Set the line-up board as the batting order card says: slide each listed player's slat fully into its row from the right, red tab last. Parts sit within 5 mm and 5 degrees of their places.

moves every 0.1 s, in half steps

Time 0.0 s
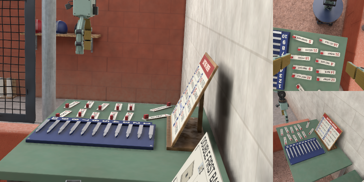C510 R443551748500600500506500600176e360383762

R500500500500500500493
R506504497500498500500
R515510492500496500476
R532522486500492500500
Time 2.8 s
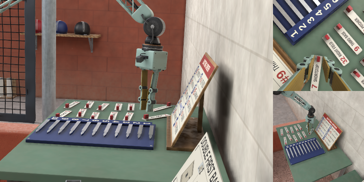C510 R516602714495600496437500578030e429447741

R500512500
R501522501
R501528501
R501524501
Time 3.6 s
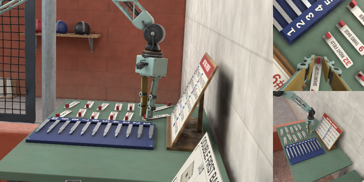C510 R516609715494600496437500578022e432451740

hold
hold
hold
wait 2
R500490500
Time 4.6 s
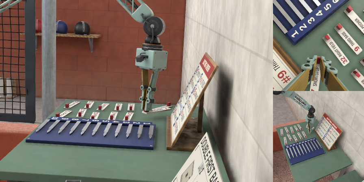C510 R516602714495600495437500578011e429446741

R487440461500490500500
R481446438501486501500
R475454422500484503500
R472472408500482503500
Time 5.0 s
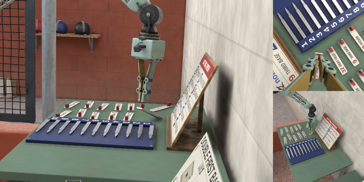C510 R511589699495600495428500570000e423440734

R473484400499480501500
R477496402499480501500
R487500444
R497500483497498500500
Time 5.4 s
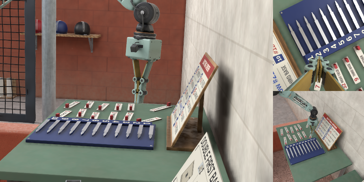C510 R507588683495600496421499562000e419440724

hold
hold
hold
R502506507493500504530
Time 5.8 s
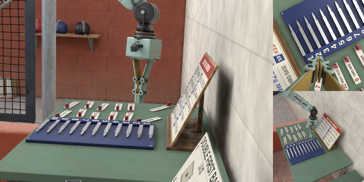C510 R508588683495600494421500562000e419440725

R500516514488502510500
R504532528477504519500
R503542535467506527500
R507546542463506531500
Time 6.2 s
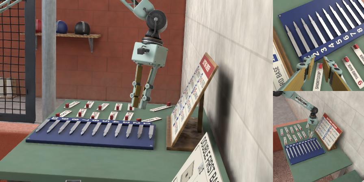C510 R508594688483597480423499564030e427448734

R505542538463506531500
R502534530470504524500
R502524521478502518500
R500510508
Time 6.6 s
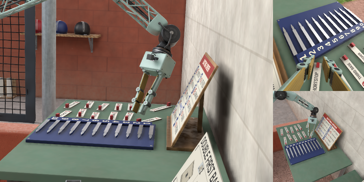C510 R509601695465585461425500567030e440465746

R502506504
hold
hold
hold
hold
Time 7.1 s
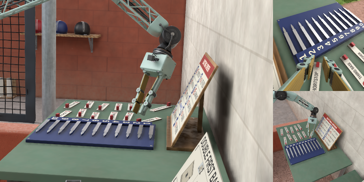C510 R509601695465585461425500567030e440466747

R501512501
R501524501
R501530501
R501524501
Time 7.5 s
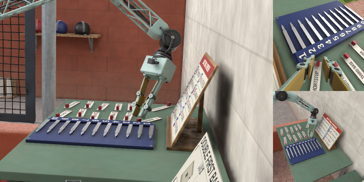C510 R509605696465585461425500567030e442469747

R501518501
R500514500500500500470
R500508500
R500504500
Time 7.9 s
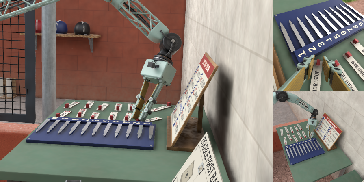C510 R509608696464585461425500567030e443471747

hold
hold
hold
hold
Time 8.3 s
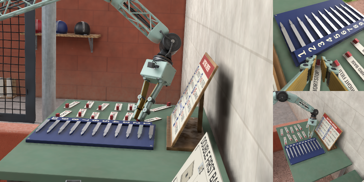C510 R509608696465585461425500567017e442471747

hold
hold
R500490500
R500480500
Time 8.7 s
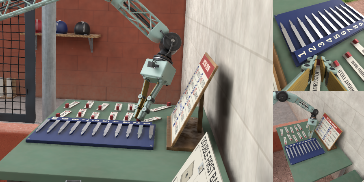C510 R509607696465585461425500567011e442470747

R499466499
R500458494
R499454477500496500500
R501456458499492501500
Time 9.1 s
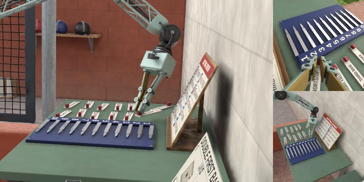C510 R509598692466585460424500565011e440465746

R502470433499488501500
R503482415499484501500
R500492401500480500500
R501498397499478499500
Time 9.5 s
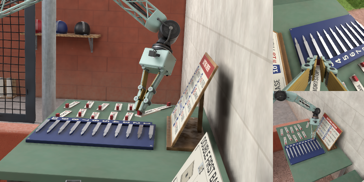C510 R509594673470585457417498555011e437463737

R504500394497478497500
R505500392496478499500
R504498391496476499500
R502500392497476497500
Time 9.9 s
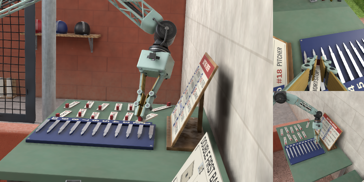C510 R510594650477584452409498541011e434464726

R502500392497476497500
R504500391497478497500
R502500392497478497500
R504500394497476497500
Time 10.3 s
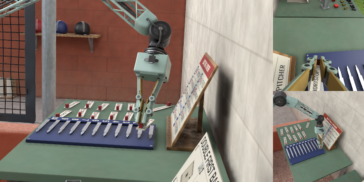C510 R511595626484584449403498526011e430466714

R504500394497476497500
R504504397497478497500
R504512405496480496500
R503518421496482496500
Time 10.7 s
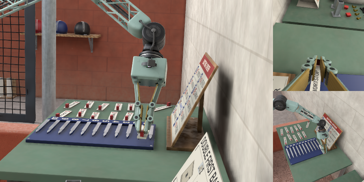C510 R511596605493584447401499511011e426470702

R503524445497486497500
R503524467497492497500
R502520486
R501516496
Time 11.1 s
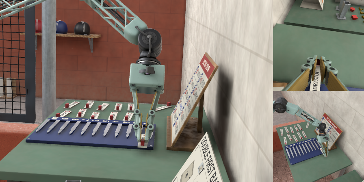C510 R512601598496584445400500507011e425474697

hold
hold
hold
hold
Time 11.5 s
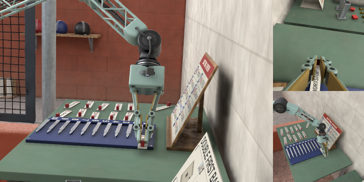C510 R512601598496584445400500507011e425474697

R500506506
R500512511
R502514516
R502512521
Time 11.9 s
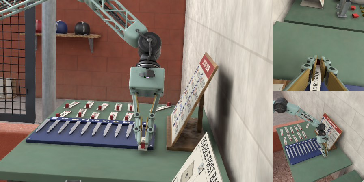C510 R512604601497584445400500507011e426474698

R501510525
R501506528
R502502532
R503502541501500501500
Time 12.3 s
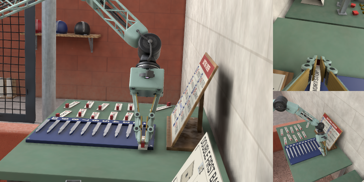C510 R512605607497584445400500506011e427472701

R504502548501500501500
R505502554
R503502561503500500500
R504502566
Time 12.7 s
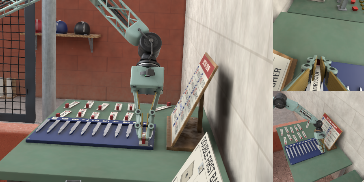C510 R513605620497584446400501506011e428467707

R505502568
R506502566503502503500
R505502562
R503500555
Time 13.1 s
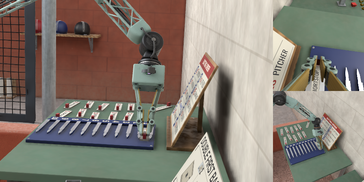C510 R514605634496585447400500506011e430464715

R503500544
R502500530
R502500518503500500500
R500500514
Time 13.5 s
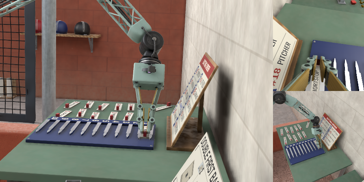C510 R514605640497585447400500506011e430462719

R500500508
hold
hold
R501500501500500500519
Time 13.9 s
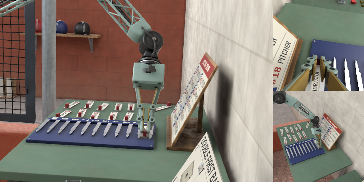C510 R514605641497585447400500506011e430461720

R500500500
R500500500
hold
hold
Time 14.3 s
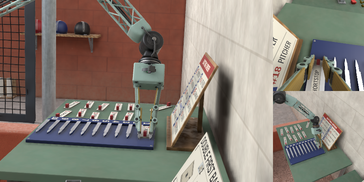C510 R514605641497585447400500506030e430461720

hold
hold
hold
R500492500
R500484500
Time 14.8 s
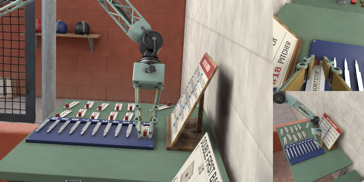C510 R514605641497585447400500506030e430461720

R501474501
R500470506
R499472521503502500500
R500478541506506500500
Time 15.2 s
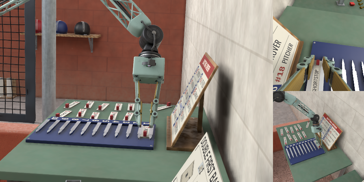C510 R514600642497585448400500506030e428457721

R501488564507508501500
R500496582508510500500
R502500598511512500500
R502500603511514500500
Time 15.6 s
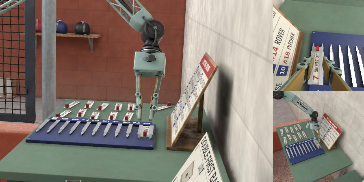C510 R514597660494588453401501513030e429452729

R505502606514514500500
R506502607514514500500
R506500607514514500500
R510502609516514498500
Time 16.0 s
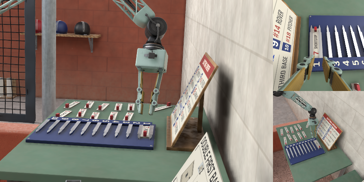C510 R515597683491592461403501523030e430450739

R513502606516514498500
R516502606516514498500
R520500607514514497500
R522500605514514497500
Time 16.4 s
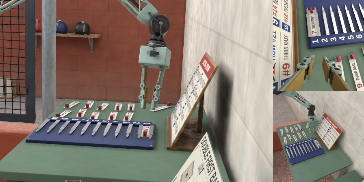C510 R518598706490595470406501533030e432449749

R525500605515514495500
R529500604515512495500
R532500604515512495500
R534502604514514494500
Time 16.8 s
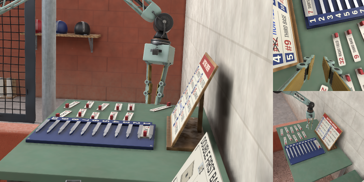C510 R524598729491597480409500542030e434450758

R536502602514514494500
R537502601514512494500
R541502599514512494500
R541500599512514493500
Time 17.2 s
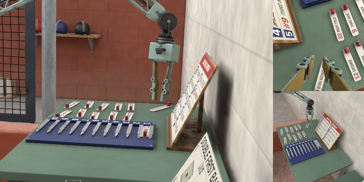C510 R532598751493599488414500551030e436453766

R543500598512514493500
R543502595512512493500
R540508586512510493500
R535512574510510493500
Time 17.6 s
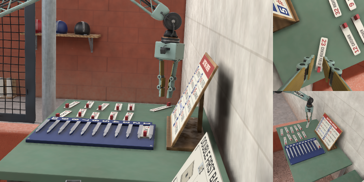C510 R540598772497600496419500559030e439458775

R527514556508508494500
R518518536507504496500
R509518517
R504512504
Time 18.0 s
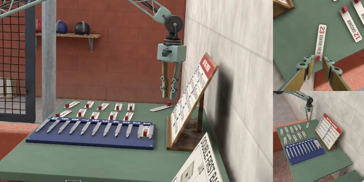C510 R545601780499600499421500562030e441462778

R501506499503500497500
hold
hold
hold
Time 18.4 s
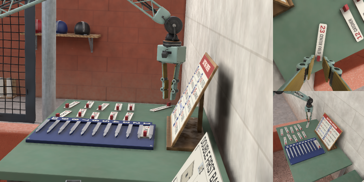C510 R545602780500600500421500562030e441462778

R500512500
R500524500
R500530500
R500526500
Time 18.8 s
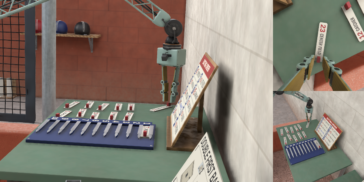C510 R545606780500600500421500562030e442464777

R500520500
R500514500500500500470
R500506500
R500502500
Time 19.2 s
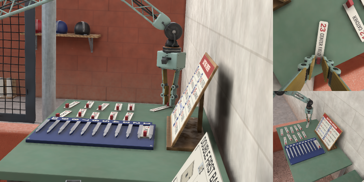C510 R545609780500600500421500562019e443466777

R500502500
hold
hold
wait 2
R500492500
